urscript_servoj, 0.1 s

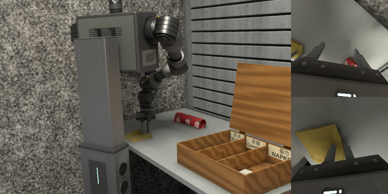R joints 60 -13 -120 71 -59 -16 114, 339 64 21, -6 3 -100, 88 -46 -7, 26. L joints 84 10 -124 68 -58 5 -128, 582 174 147, 0 5 -100, 99 -17 -1, 90. Torso joints 928. Base. Camera -1266 -1014 639, 82 54 -21, 54 -84 -6
servoj([1.0533, -0.2342, -2.0885, 1.2357, -1.0218, -0.2878, 1.9821]) # right
rq_move(194) # right
servoj([1.4696, 0.1807, -2.1574, 1.1923, -1.0127, 0.0890, -2.2385]) # left
rq_move(46) # left
set_torso([0.928])
set_base([0.000, 0.000, 0.0000])

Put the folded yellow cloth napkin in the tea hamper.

servoj([1.0457, -0.2359, -2.0926, 1.2254, -1.0156, -0.2895, 1.9746]) # right
set_base([0.000, 0.000, 0.0002])
